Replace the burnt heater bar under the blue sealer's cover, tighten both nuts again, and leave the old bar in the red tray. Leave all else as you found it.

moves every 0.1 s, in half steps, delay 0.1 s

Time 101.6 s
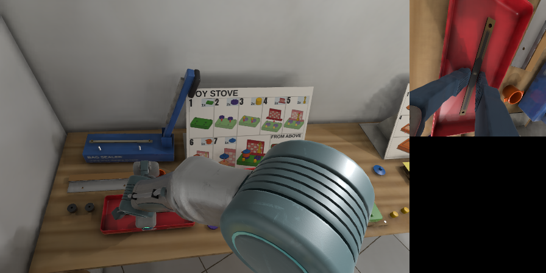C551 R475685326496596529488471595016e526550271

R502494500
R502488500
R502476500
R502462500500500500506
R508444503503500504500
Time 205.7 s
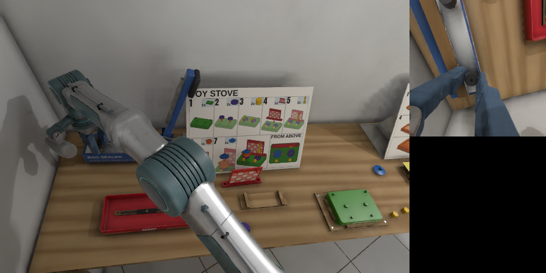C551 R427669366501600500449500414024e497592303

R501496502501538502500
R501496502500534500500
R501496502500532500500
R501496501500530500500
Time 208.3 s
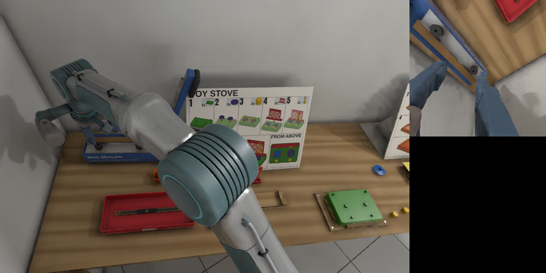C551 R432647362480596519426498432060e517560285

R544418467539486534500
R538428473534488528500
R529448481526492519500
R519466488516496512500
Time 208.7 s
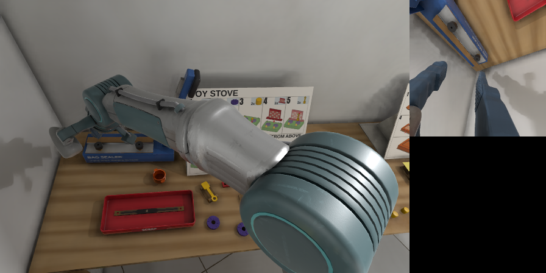C551 R441631356456581540434501425060e536546269

R508482493508498506500
R503492497
hold
hold
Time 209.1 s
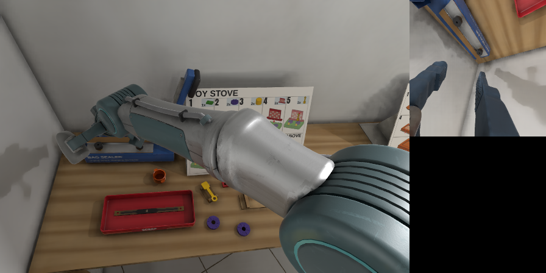C551 R442628355453577543435503424060e538545267

hold
hold
hold
R500498497
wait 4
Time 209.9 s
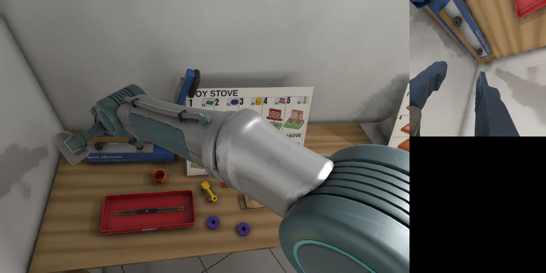C551 R442628355453577543435503424060e538545267

hold
hold
hold
hold
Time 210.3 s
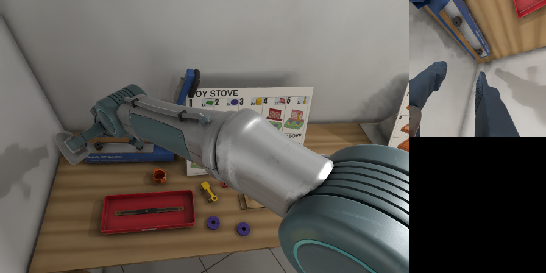C551 R442628355453577543435503424060e538545267

hold
hold
hold
hold
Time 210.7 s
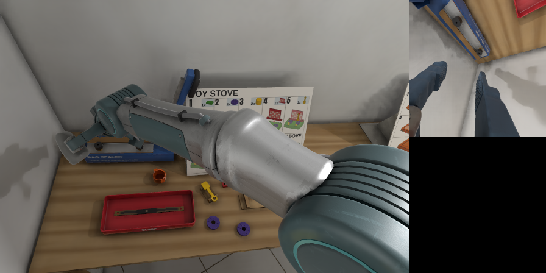C551 R442628355453577543435503424060e538545267

done
